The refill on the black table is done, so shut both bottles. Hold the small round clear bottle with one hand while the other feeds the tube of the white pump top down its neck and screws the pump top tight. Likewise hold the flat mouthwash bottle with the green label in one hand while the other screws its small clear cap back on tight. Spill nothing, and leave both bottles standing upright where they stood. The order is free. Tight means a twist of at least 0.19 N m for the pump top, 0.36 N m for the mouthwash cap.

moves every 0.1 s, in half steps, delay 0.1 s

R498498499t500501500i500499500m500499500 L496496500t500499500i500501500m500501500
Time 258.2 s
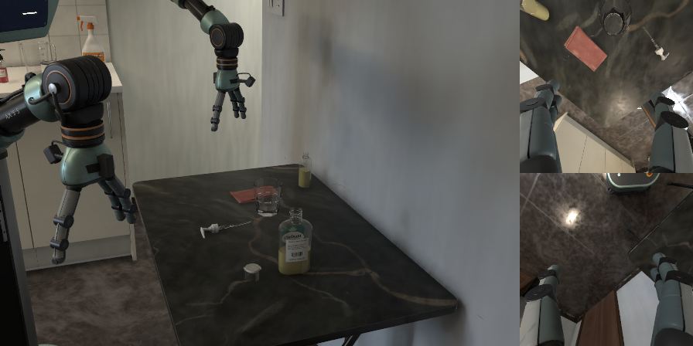C522 R438602440500600500544500590126t500425646i512574647m488574647e370570473 L478609628500600500456500410126t500575645i512426647m488426647e423509668

R507498505507504494500t500509500i500491500m500491500 Lt500491500i500509500m500509500
R520496516518510487500t500512500i500488500m500488500 Lt500488500i500512500m500512500
R533494526532520482500t500511500i500489500m500489500 Lt500489500i500511500m500511500
R545490534545528479500t500508499i500490499m500490499 Lt500492500i500511500m500511500
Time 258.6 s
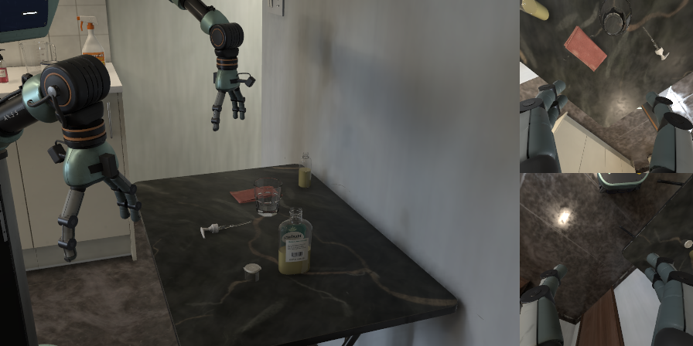C522 R441601442505600508548490587111t500435646i512563647m488563647e370569472 L478609628500600500456500410112t500565646i512436647m488436647e423510669

R550488536553534480500t500506500i500489500m500489500 Lt500493500i500511500m500511500
R550488538556538483500t500506500i500489500m500489500 Lt500494500i500511500m500511500
R549486540561540487500t500506500i500488500m500488500 Lt500494500i500511500m500511500
R546486541561540491500t500507500i500489500m500489500 Lt500494500i500511500m500511500
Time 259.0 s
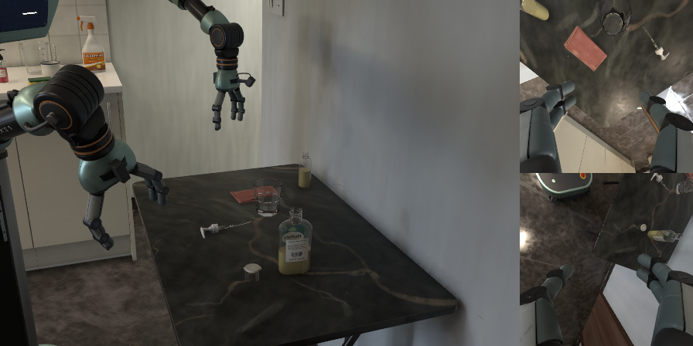C522 R452599451524589539564455563091t500443646i512551647m488551647e370567465 L478609628500600500456500410090t500557646i512449647m488449647e423510669

R545488539561540498500t500508500i500496500m500496500 Lt500493500i500511500m500511500
R543488538561538502500t500508500i500496500m500496500 Lt500492500i500511500m500511500
R541488537562538505500t500509500 Lt500491500i500505500m500505500
R538488536560538506500t500501500i500496500m500496500 Lt500491500i500505500m500505500
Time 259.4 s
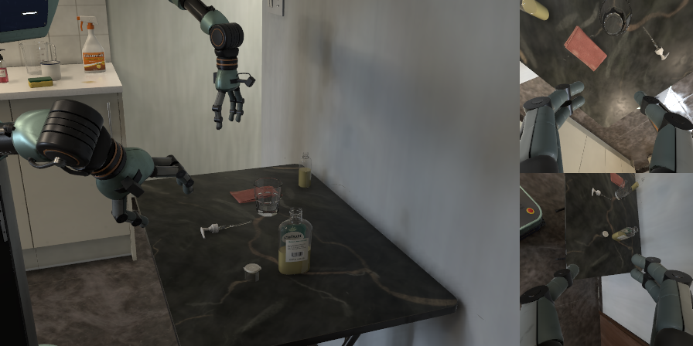C522 R463596460539566565575437519074t500452646i512543647m488543647e371565461 L478609628500600500456500410069t500548646i512462647m488462647e423510669

R538490536560538510500t500509499i500488499m500488499 Lt500491500i500504500m500504500
R537490538561536513500t500502500i500499500m500499500 Lt500491500
R536490535561534513500t500503500i500499500m500499500 Lt500494499i500507499m500507499
R536490535563534515500t500499500i500505500m500505500 Li500501500m500501500
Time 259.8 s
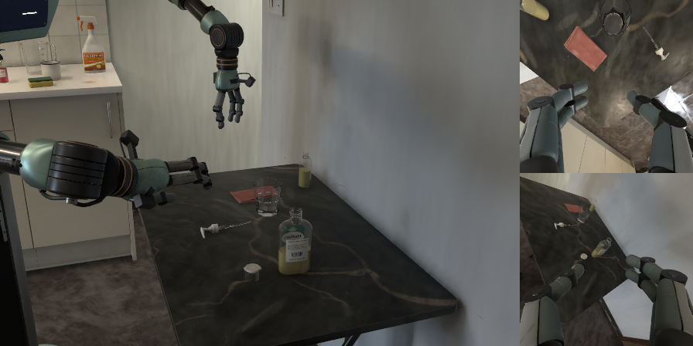C522 R472594468553539575579445472062t500458646i512537647m488537647e371566463 L478609628500600500456500410054t500537646i512466647m488466647e423510669

R533490532560530517500 Li500499500m500499500
R533492532557528518500
R528494528552524516500
R524492526546522513500
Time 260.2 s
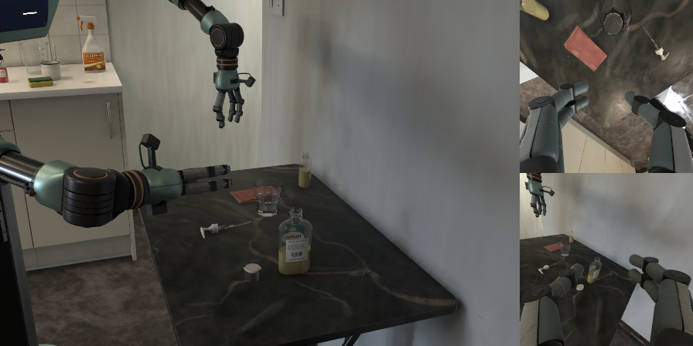C522 R480592474566514574574475438066t500458646i512540646m488540646e372567467 L478609628500600500456500410052t500535645i512466647m488466647e423510669

R516492519534518511500
R511494515527512508500
R505496508518508505500
hold
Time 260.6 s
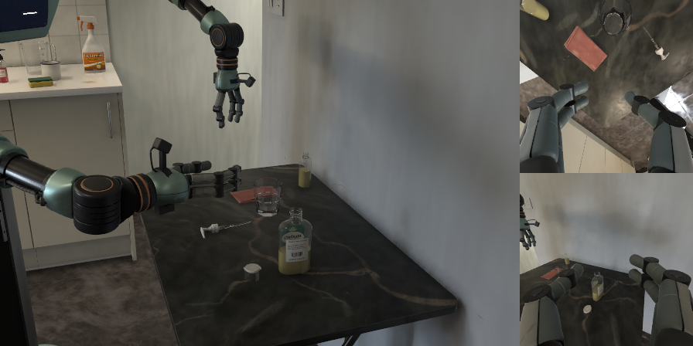C522 R484591478573502568568497427066t500458645i512541646m488540646e371569472 L478609628500600500456500410052t500535645i512466647m488466647e423510669

hold
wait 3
R494496498
hold
hold
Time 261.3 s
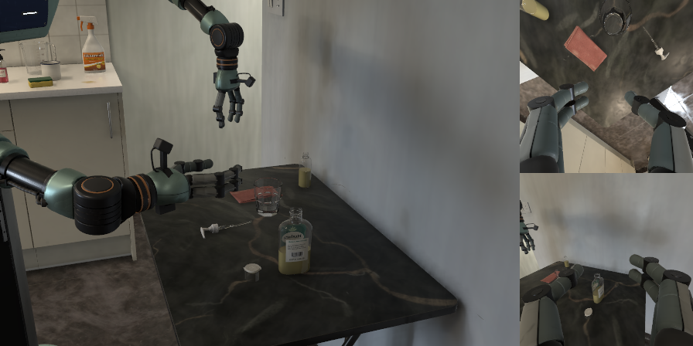C522 R484590478574501567567498426066t500458645i512541646m488540646e371570473 L478609628500600500456500410052t500535645i512466647m488466647e423510669

R496498500
hold
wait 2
L499496502501498498500
L507494505500498496500
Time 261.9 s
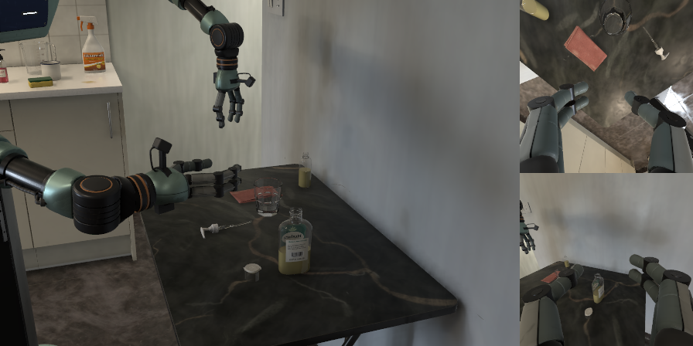C522 R484590478574501567567498426066t500458645i512541646m488540646e371570473 L478609628500600500456500410052t500535645i512466647m488466647e423510669

L516492508500496494500
L523492513501494492500
L527492514499492491500
L532492517500490489500
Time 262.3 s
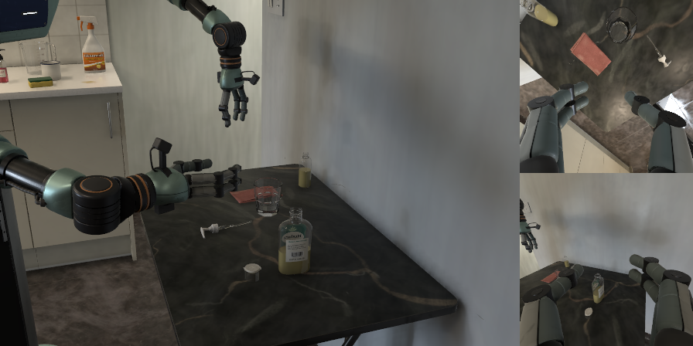C522 R484590478574501567567498426066t500458645i512541646m488541646e371570473 L483609630504600500459502409052t500535645i512466647m488466647e422511669

L540492519501488487500
L542494518501484487500
L544494519501484487500
L545496517500482489500
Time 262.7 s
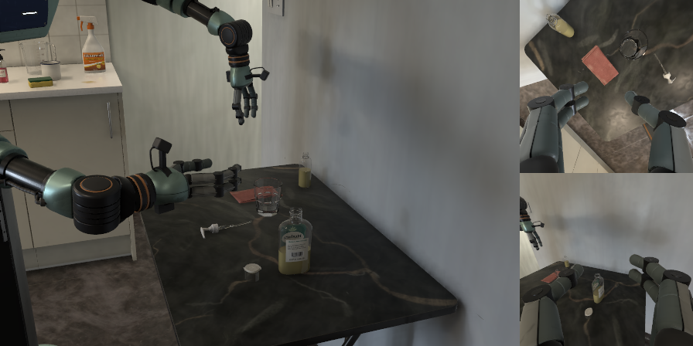C522 R483590478574501567567498426066t500458645i512541646m488541646e370570473 L492608634512599501468505405052t500535645i512466647m488466647e420519669

L546498515500480489500
L547504507498478489500
L543508499497480490500
L542510490497480492500
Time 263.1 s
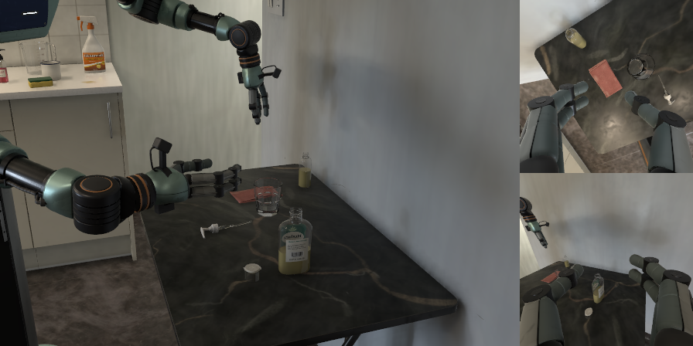C522 R484590478574501567567498426066t500458645i512541646m488541646e371570473 L503609637519598502482505402052t500535645i512466647m488466647e418533665

L540512479497478497500
L539514466496480499500
L539514449494482500500
L538512433493484502500
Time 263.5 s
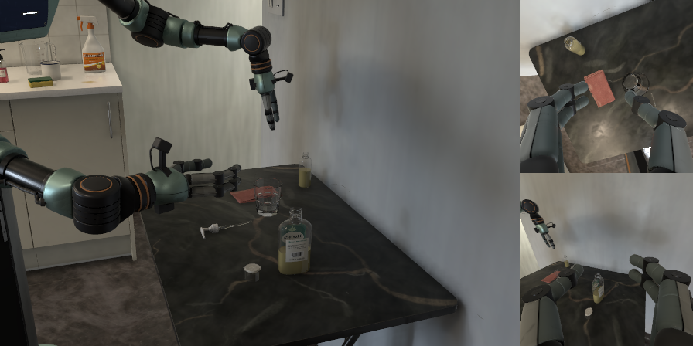C522 R484590478574501567567498426066t500458645i512541646m488541646e370570473 L512612632520598501497502400052t500535645i512466647m488466647e422547653

L535508419493486506500
L533504403493488508500
L532496388493492508500
L527486380495496509500
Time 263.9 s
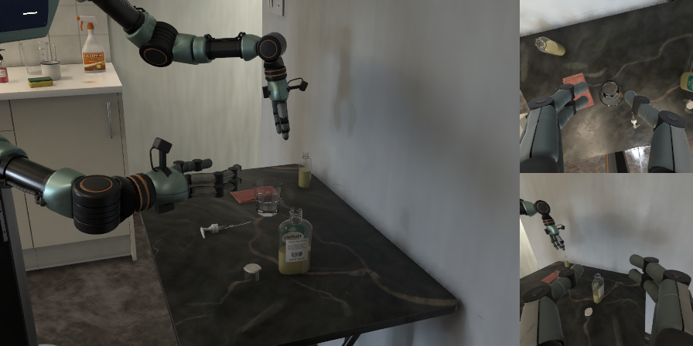C522 R484590478574501567567498426066t500458645i512541646m488540646e370570473 L519614614515599497506496400052t500535645i512466647m488466647e431557634

L524474370495498509500
L520462364496500509500
L516452365496504509500
L509444364498506510500
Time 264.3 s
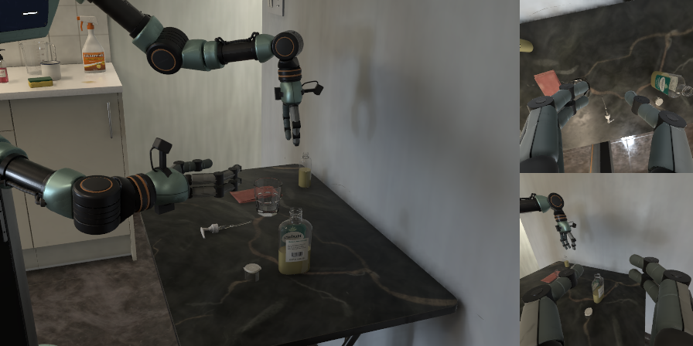C522 R484590478574501567567498426066t500458645i512541646m488541646e370570473 L524608587508599494508493401052t500535645i512466647m488466647e440558612

L503438370499508508500
L497432373500510506500
L494428382502510505500
L490424391505510504500
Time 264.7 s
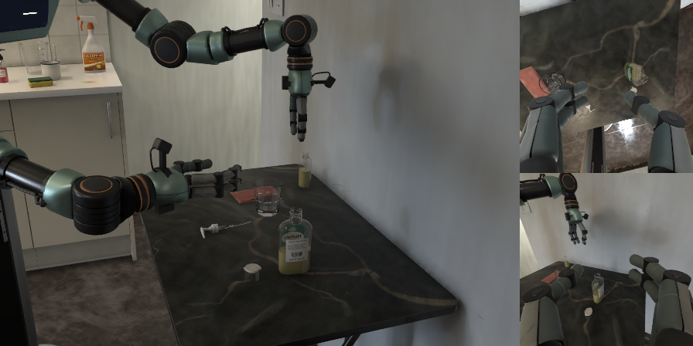C522 R484590478574501567567498426066t500458645i512541646m488541646e370570473 L525596560502600493502493400052t500535645i512466647m488466647e448550590

L486426403506510502500
L484432414504510501500
L481436426504510501500
L481440437504508500500
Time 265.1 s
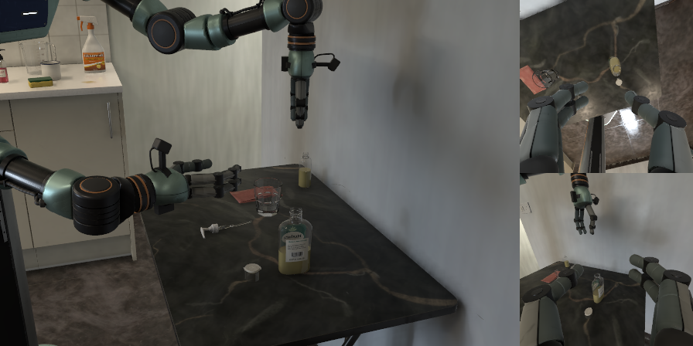C522 R483590478574501567567498426066t500458645i512541646m488540646e370570473 L523582540500600496495496400052t500535645i512466647m488466647e450540575

L483448450504508500500
L486460463504506500500
L487468472
L489480483502502501500
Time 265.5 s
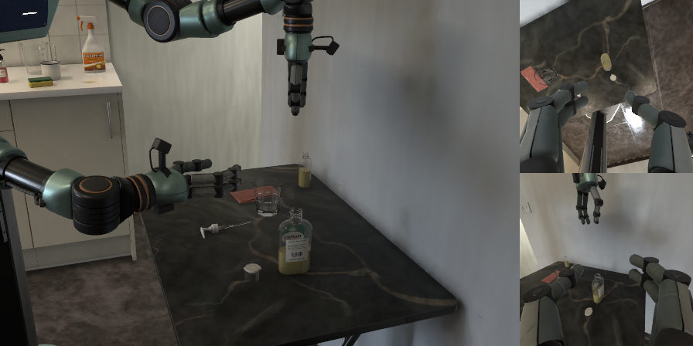C522 R483590478574501567567498426066t500458645i512541646m488541646e370570473 L520572530500600500490500401052t500535645i512466647m488466647e451533566

hold
hold
hold
hold
hold
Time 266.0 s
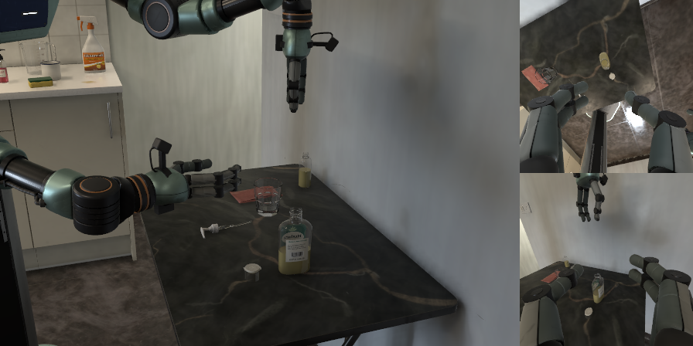C522 R483590478574501567567498426066t500458645i512541646m488541646e370570473 L520571529500600500489500401052t500535645i512466647m488466647e450531564

L495496502
L492496503
hold
hold
hold
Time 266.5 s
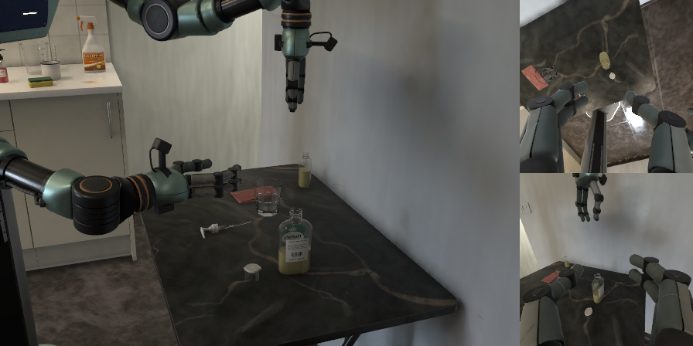C522 R483590478574501567567498426066t500458645i512541646m488541646e370570473 L519570529500600500489500401052t500535645i512466647m488466647e450532564

L497498501
R497504501e505502498 L497504501e503498499
R497514501e505512498 L497514501e503510499
R497526501e505526498 L497526501e503524499
R497536501e505536498 L497536501e503534499
R497546501e508540497 L497546501e503540499
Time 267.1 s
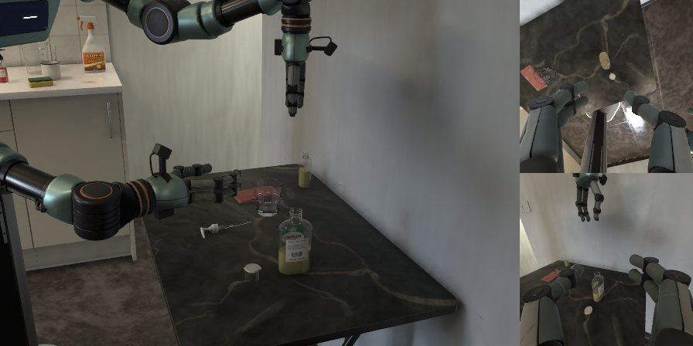C522 R483593478574501567567498426066t500458645i512541646m488541646e370573473 L519574529500600500489500401052t500535645i512466647m488466647e450535564

R497554501e510536495 L497554501e500544500
R497550501e508536495 L496550500e500542500
R497544501e506538496 L496544500e501540498
R497538501e505540498 L497538501e503538499
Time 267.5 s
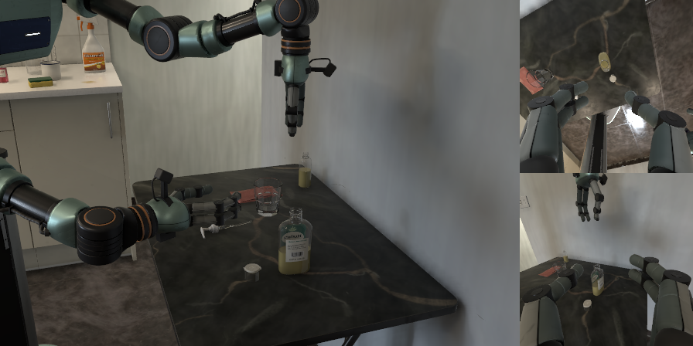C522 R483604478574501567567498426066t500458645i512541646m488540646e371582473 L519584529500600500489500401052t500535645i512466647m488466647e450545564

R497536501e505540498 L497538503e503536499
R497538501e505540498 L497538503e503536499
R497542501e505538498 L497542501e503538499
R497542501e505540498 L497542501e503538499
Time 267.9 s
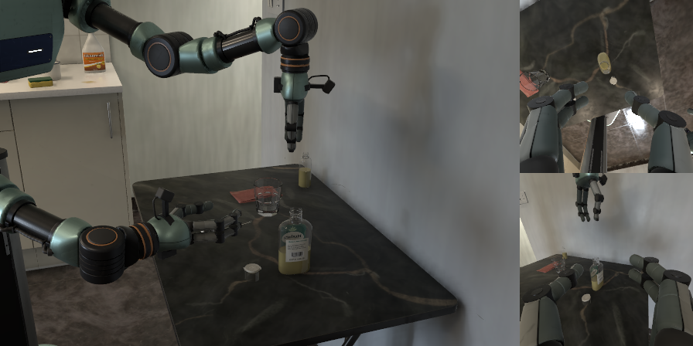C522 R483613478574501567567498426066t500458645i512541646m488541646e371591473 L519593529500600500489500401052t500535645i512466647m488466647e450554564

R497540501e505540498 L497540501e503538499
R497540501e505540498 L497540501e503538499
R497542501e505540498 L497542501e503540499
R497538501e505540498 L497540501e503538499
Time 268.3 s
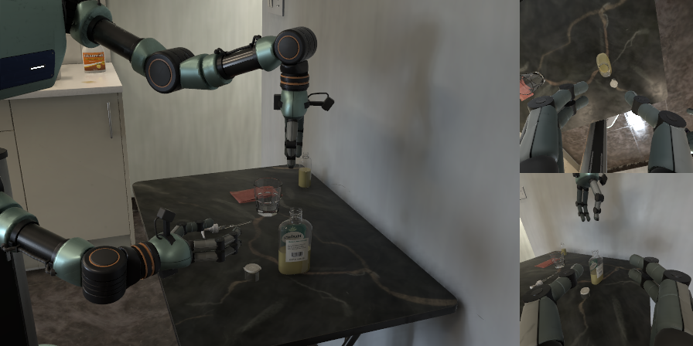C522 R483622478574501567567498426066t500458645i512541646m488541646e371600473 L519602529500600500489500401052t500535645i512466647m488466647e450563564

R497538501e505538498 L497538501e503538499
R497542501e505540498 L495540502e503538499
R497542501e505540498 L495542502e503540499
R497540501e505540498 L497542501e503538499
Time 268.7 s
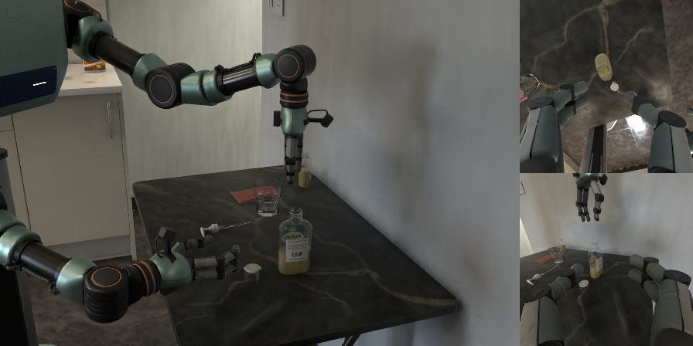C522 R483631478574501567567498426066t500458645i512541646m488540646e371609473 L519611529500600500489500401052t500535645i512466647m488466647e450572564

R497538501e503540497 L497538501e503536499
R498528499e503540499 L497528501e503532499
R497518501e503532499 L497518501e503524499
R497508501e503516499 L497508501
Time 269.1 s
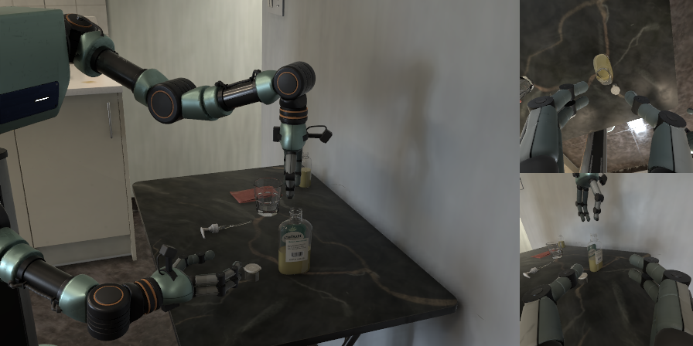C522 R483639478574501567567498426066t500458645i512541646m488541646e371618473 L519619529500600500489500401052t500535645i512466647m488466647e450580564

hold
hold
hold
hold
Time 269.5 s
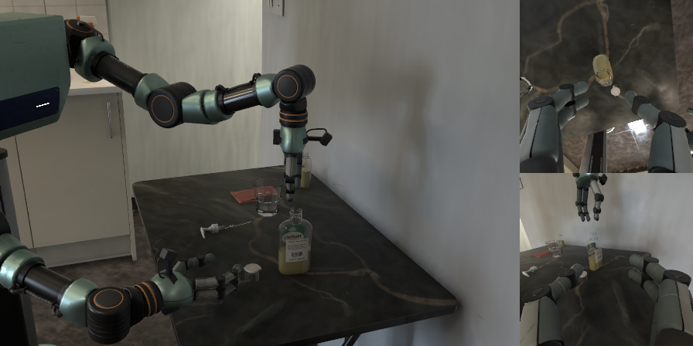C522 R483640478574501567567498426066t500458645i512541646m488541646e370620473 L519620529500600500489500401052t500535645i512466647m488466647e450582564

L505522504t500497500i500503500m500503500
L510544506
L512554507t500491499i500507499m500507499
L509548505t500498500i500502500m500502500
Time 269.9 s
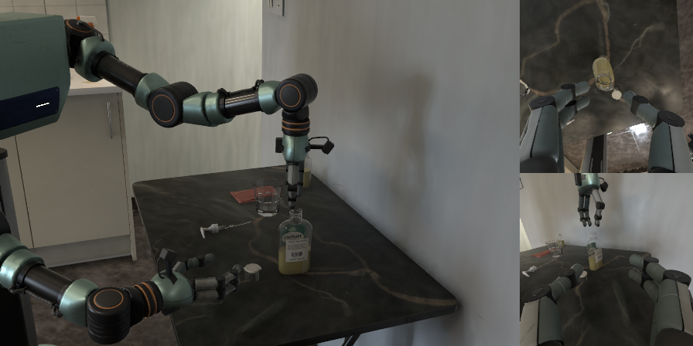C522 R483640478574501567567498426066t500458645i512541646m488541646e370620473 L521626529499600500489500401047t500533645i512468647m488468647e451582565

L503538503
L497532501i500498500m500498500
L496518500
Lt500501500i500499500m500499500
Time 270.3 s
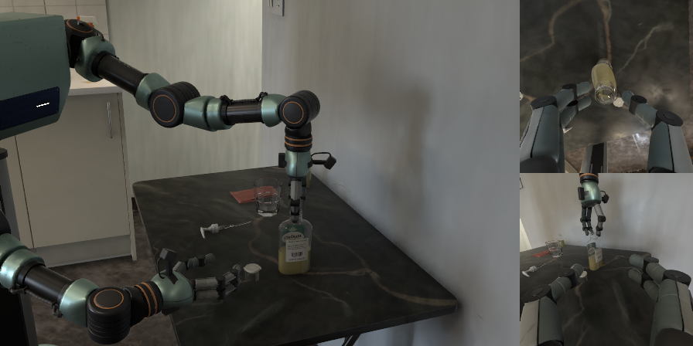C522 R483640478574501567567498426066t500458645i512541646m488541646e370620473 L522635530499600500489500401044t500531645i512470647m488470647e451582565

L497498501
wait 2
Lt500497500i500504500m500504500
Lt500496500i500505500m500505500
Lt500496500i500505500m500505500
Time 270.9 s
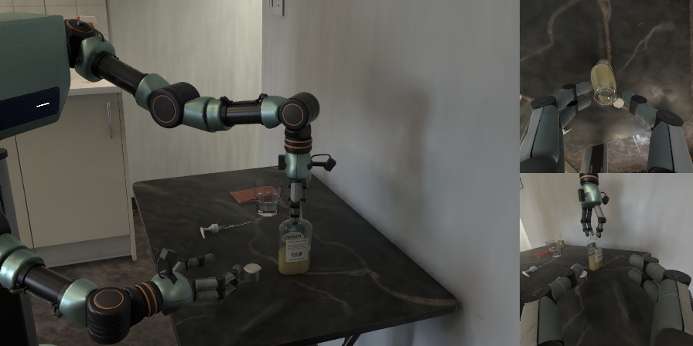C522 R483640478574501567567498426066t500458645i512541646m488541646e370620473 L522635530500600500489500401043t500530645i512471647m488471647e451582565

Lt500496500i500505500m500505500
Lt500496500i500505500m500505500
Lt500496500i500505500m500505500
Lt500496500i500505500m500505500
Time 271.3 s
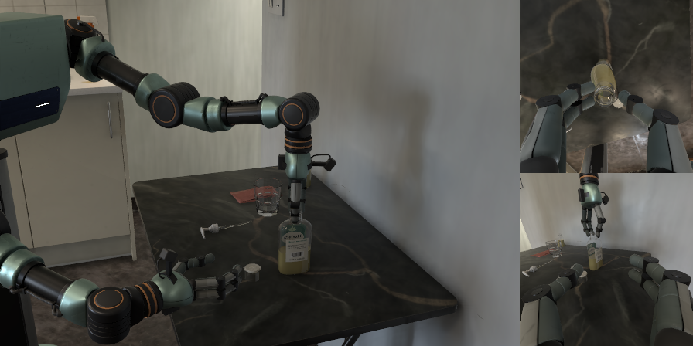C522 R483640478574501567567498426066t500458645i512541646m488541646e370620473 L522635530500600500489500401032t500525645i512477646m488477646e451582565

Lt500496500i500505500m500505500
Lt500496500i500505500m500505500
Lt500496500i500505500m500505500
Lt500501500i500499500m500505500
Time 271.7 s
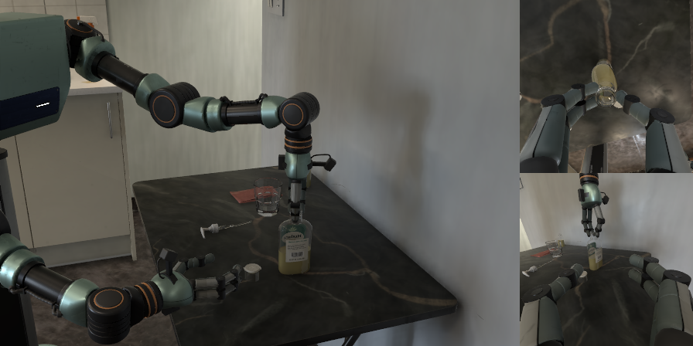C522 R483640478574501567567498426066t500458645i512541646m488541646e370620473 L522635530500600500489500401022t500521645i512482647m488482647e451582565

Lt500496499i500504499m500504499
Lt500485494i500512495m500511495
Lt500480492i500515494m500513494
hold
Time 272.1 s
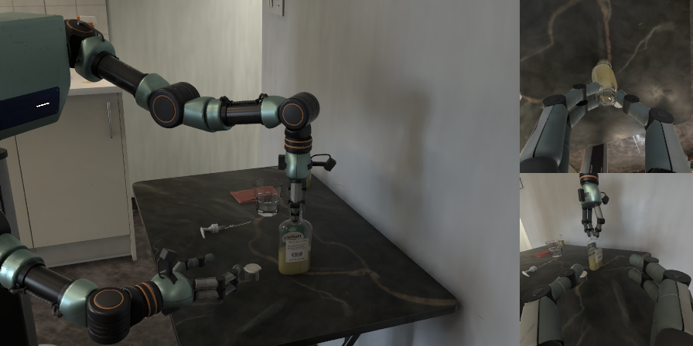C522 R483640478574501567567498426066t500458645i512541646m488541646e370620473 L522635530500600500489500401019t500520645i512483646m488484646e451582565

Lt500481492i500514495m500513495
Lm500514495
hold
hold
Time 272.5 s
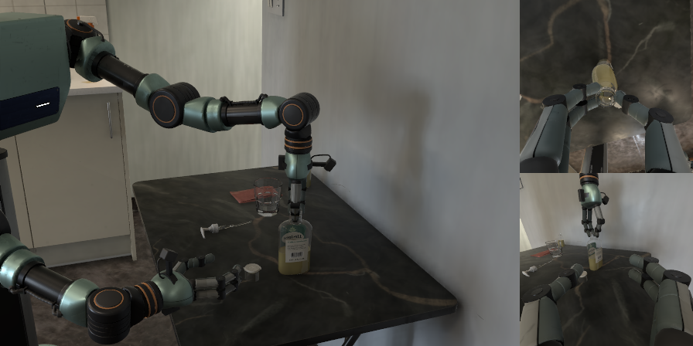C522 R483640478574501567567498426066t500458645i512541646m488541646e370620473 L522635530500600500489500401018t500519645i512484646m488484646e451582565

Lt500480492i500515495m500515494
Lm500516494
Lt500480491i500516494
L496494500t500479491m500517493
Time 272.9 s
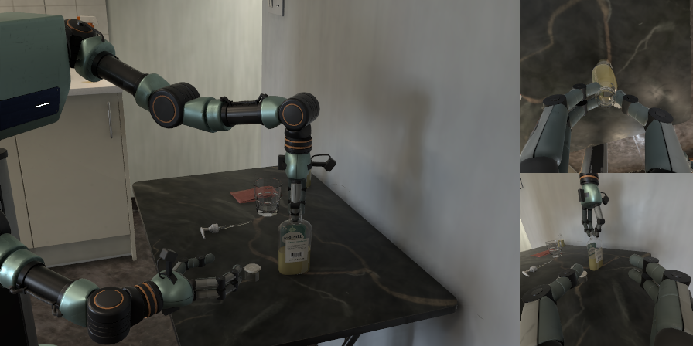C522 R483640478574501567567498426066t500458645i512541646m488541646e370620473 L522635530500600500489500401018t500519645i512484646m488484646e451582565

Li500517494
Lt500478490i500517493m500518492
Li500518493
Rt500503500i500498500m500498500 L496494500t500477489i500518492m500519492
